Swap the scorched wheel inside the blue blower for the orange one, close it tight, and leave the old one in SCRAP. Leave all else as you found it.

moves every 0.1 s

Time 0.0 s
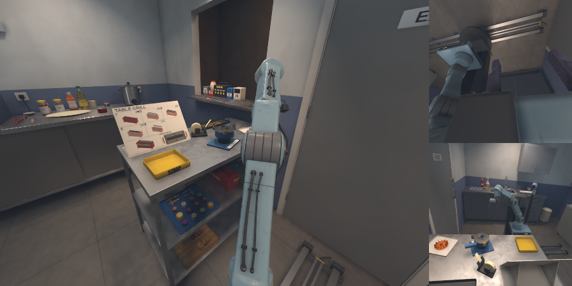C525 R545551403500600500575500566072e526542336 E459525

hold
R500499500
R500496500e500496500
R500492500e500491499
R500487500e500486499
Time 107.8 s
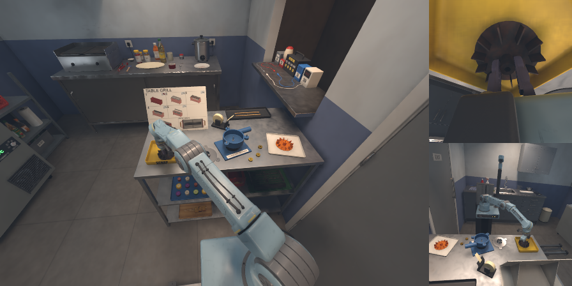C544 R420675407492599506561500579021e474605342 E494544

R500503500
hold
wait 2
R500502500
R500503500
R500500500
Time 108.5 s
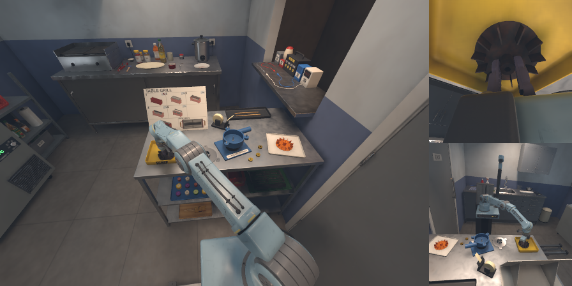C544 R420676407491599506561500579021e474606342 E494544

hold
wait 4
R500500500500500500510
R500500500500500500507
hold
hold
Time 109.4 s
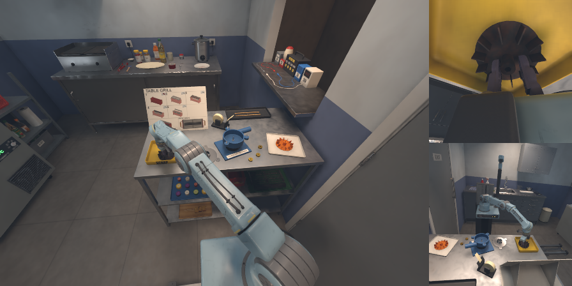C544 R420676407491599506561500579029e474605342 E494544

R500498500
R500487499
R501474498
R514469500
R530472503
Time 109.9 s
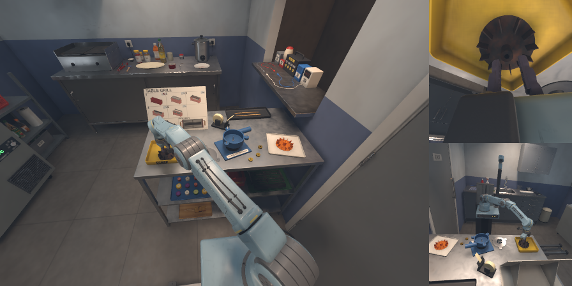C544 R422667407492599507561500579029e476596342 E494544

R543478504499500499500
R549484504
R551488505
R552487505
R551487505499500499500
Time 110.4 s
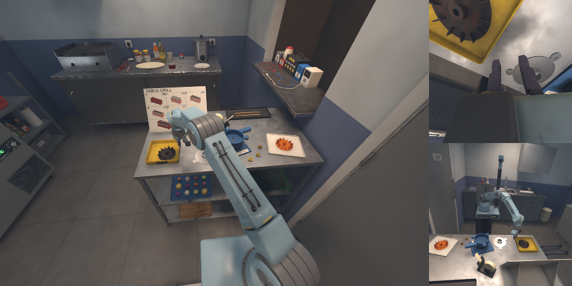C544 R448658409492600506561500579029e491573343 E494544

R552487505
R550488505
R550488505500500499500
R551488505
R550488505499500499500
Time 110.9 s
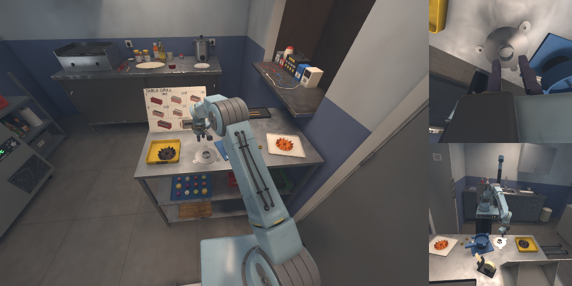C544 R476651412493600505561500579029e507561343 E494544

R550487505
R550487505499500499500
R551488505
R551489505500500499500
R551491505499500499500
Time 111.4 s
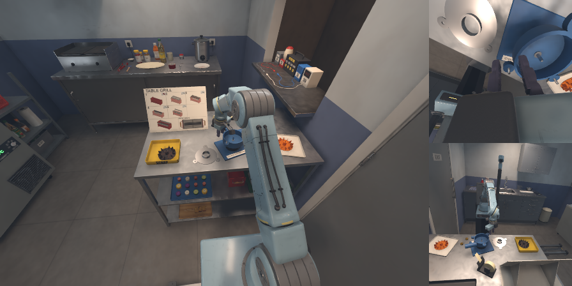C544 R505644415495600504561500579029e523554342 E494544

R551492505499500499500
R553495506
R552497505500500499500
R553499505
R553500505499500499500
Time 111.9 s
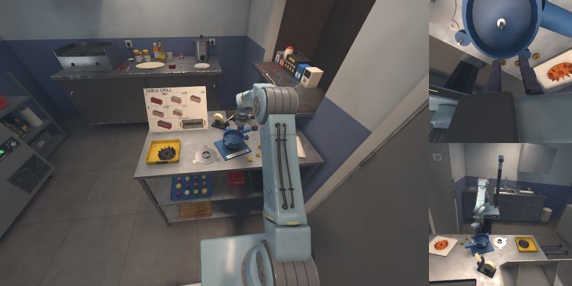C544 R533641418496600503561500579029e538553343 E494544

R552503505
R552506505
R551509505500500499500
R551511505
R550515505499500499500
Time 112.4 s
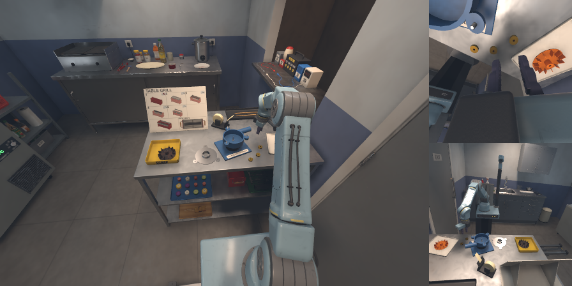C544 R562645420497600502561500579029e553559346 E494544

R549516505
R550518505
R550517504500500499500
R550517504
R549518505499501499500
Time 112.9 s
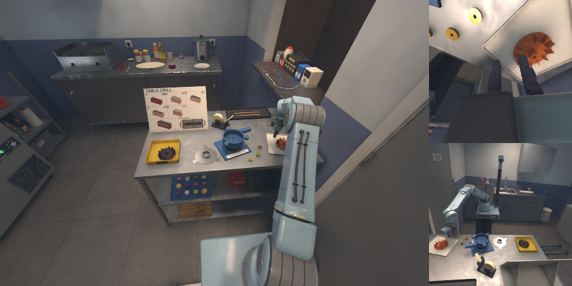C544 R589654423498600501561500579029e568572350 E494544

R547517505
R544517505500500499500
R532518503
R517519501
R505511501
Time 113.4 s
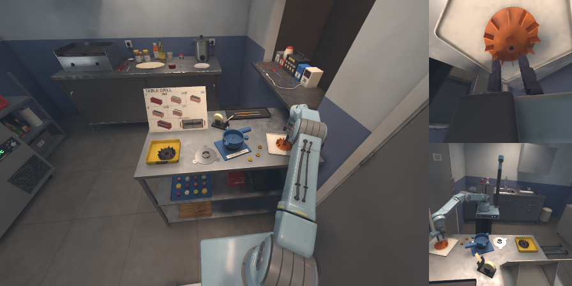C544 R609664425499600500562500579029e578588353 E494544

hold
R500500500
R500500500
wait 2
R500503501500496500500
R500507502500492500500
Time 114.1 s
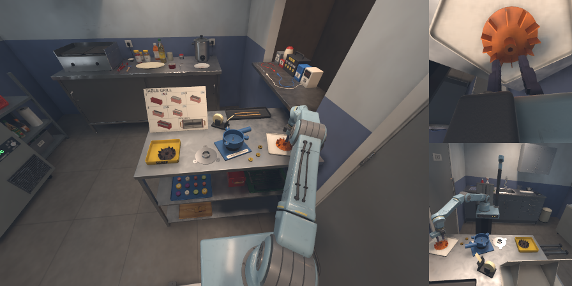C544 R609666425499600500560500580029e579589353 E494544

R501510503500488499500
R501510504500487499500
R500512503499490500500
R500513502500494500500
R500515501500497500500
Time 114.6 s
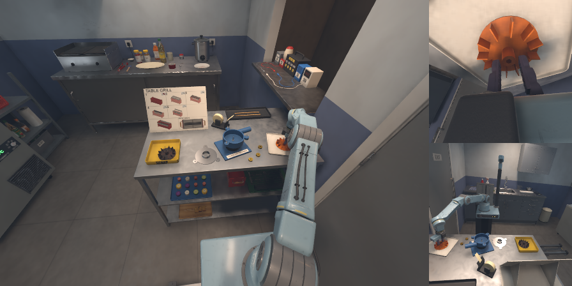C544 R609672426500600500544500590029e580595354 E494544

R500515501500499500485
R501510502
R501503502
hold
hold
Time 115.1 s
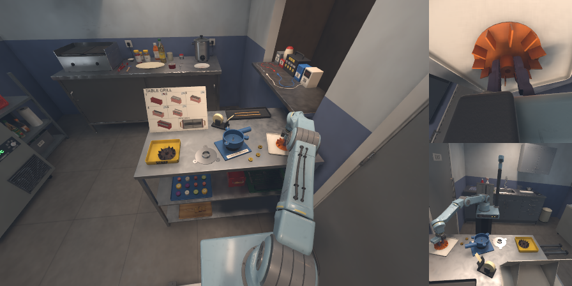C544 R610676427500600500543500590021e580599355 E494544

hold
R499484500500500500490
R495469500
R480463499500503500500
R464467498500507500500
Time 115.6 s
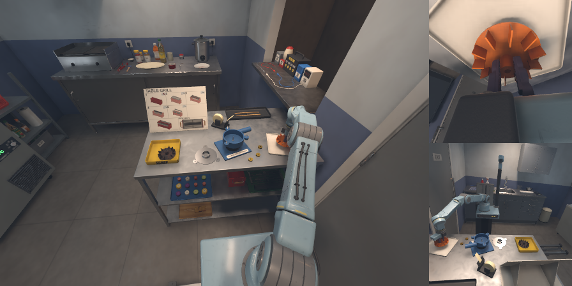C544 R606666427500600500545500589020e577590354 E494544

R456470498500508500500
R454471498500507500500
R454472498500507500500e468467495
R453472498500508501500
R453473498500508500500
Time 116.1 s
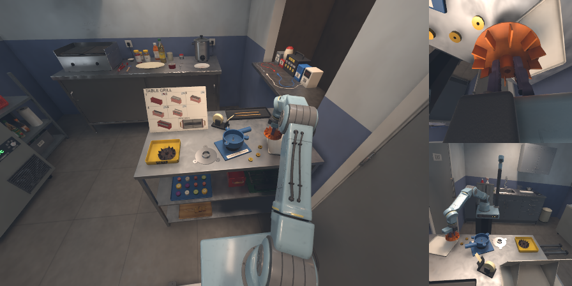C544 R581650426500600500557500582020e562570351 E494544

R452476498499508500500
R449483498499508500500
R447489497500508500500
R448496497500507500500
R447501498500507501500
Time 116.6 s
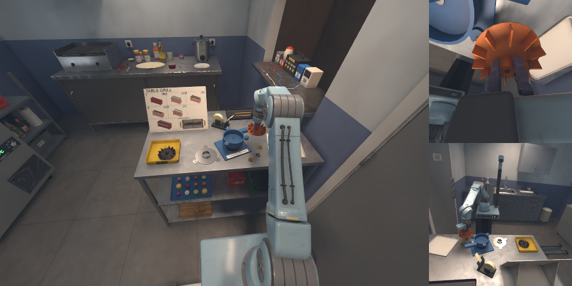C544 R553641425500600500569500572020e545561349 E494544

R445504498500508501500
R447504497500508500500
R449505497500507500500
R458508498500506500500
R474514499500504500500
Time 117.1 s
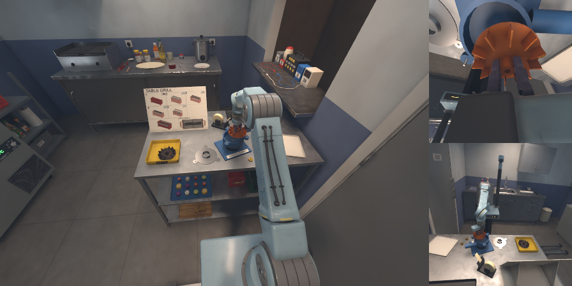C544 R526644423500600500578500562020e530561348 E494544

R488518500
R497512500
R500504500
hold
hold
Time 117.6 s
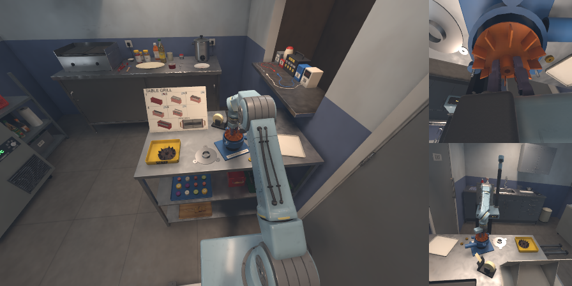C544 R522649423500600500579500561020e528563349 E494544

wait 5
R500500500
R500502500
R500504500
R500506501500501500500
R500506501
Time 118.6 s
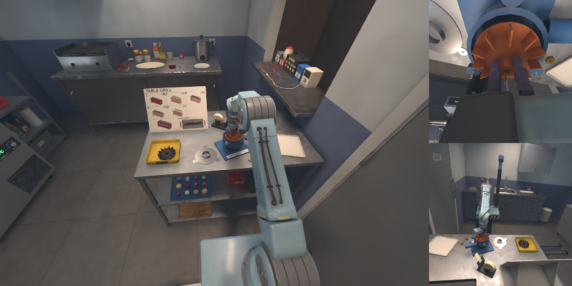C544 R523651423500600500580500561020e528564350 E494544

R500505500
R500505500
R500506500
R500506500
R500505499
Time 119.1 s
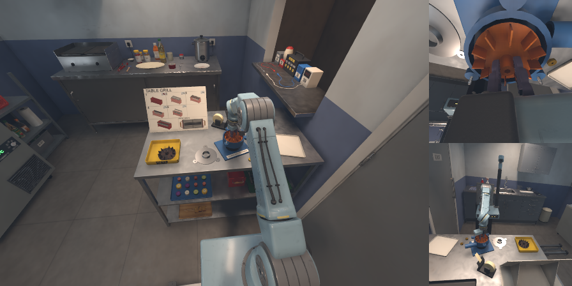C544 R523654423500600500580500560020e528565351 E494544

R500505500
R500506500
R500505500
R500505500
R500505500
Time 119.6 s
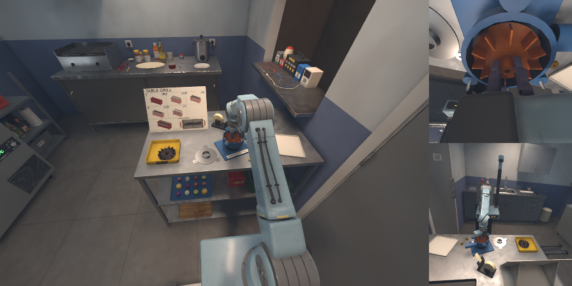C544 R523657423500600500580500560020e528567352 E494544

R500506500
R500506500
R500505500
R500505500
R500503500
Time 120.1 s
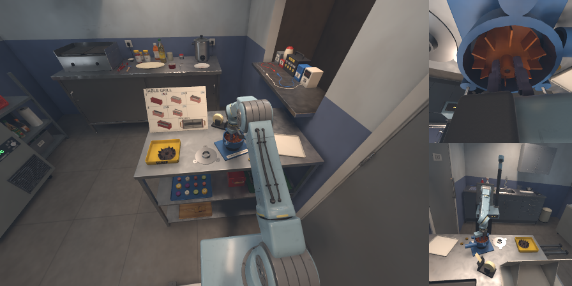C544 R523660423500600500580500560020e528568353 E494544

hold
hold
R500500500
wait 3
R500500500500500500510
R500500500500500500508
hold
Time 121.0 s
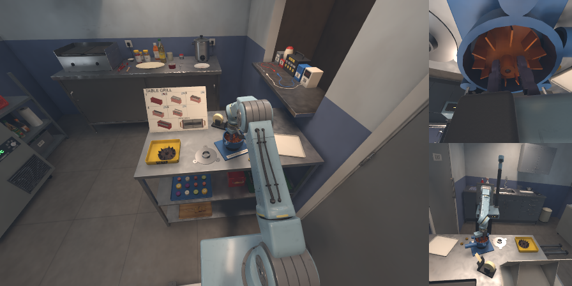C544 R523660423500600500580500560029e528568352 E494544

hold
R500497500
R499486499
R495476497500500500504
R485471493
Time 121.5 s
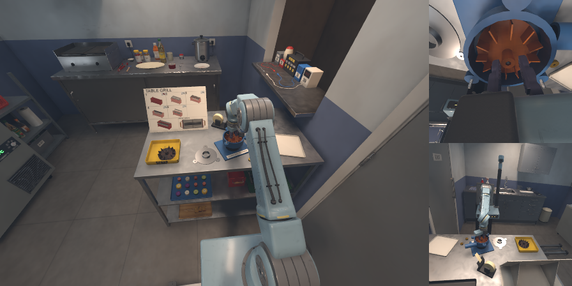C544 R522654423500600500580500560029e527565351 E494544

R475472489500500500510
R464480484500501500500
R459490481500501500506
R456495481500501500500
R457498481500501500505
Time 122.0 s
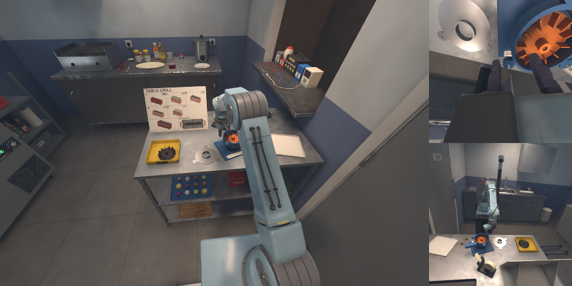C544 R502645414500600500581500559045e517556343 E494544

R458506481500501500500
R461517483499501500507
R466529485499501500500
R471536487500501501506
R475536489500501501500
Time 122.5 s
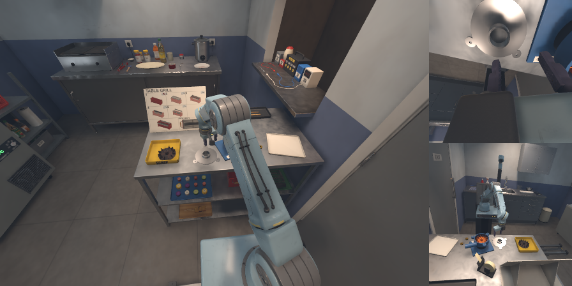C544 R482656405500600500582500557062e505560341 E494544

R480533491500501500500
R488527495
R495520498
R500510499
R500502500
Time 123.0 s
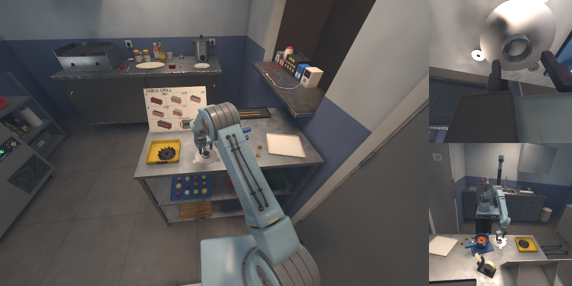C544 R476669402500600500582500557062e500566343 E494544

R500499500
hold
hold
R500509500
R500517500
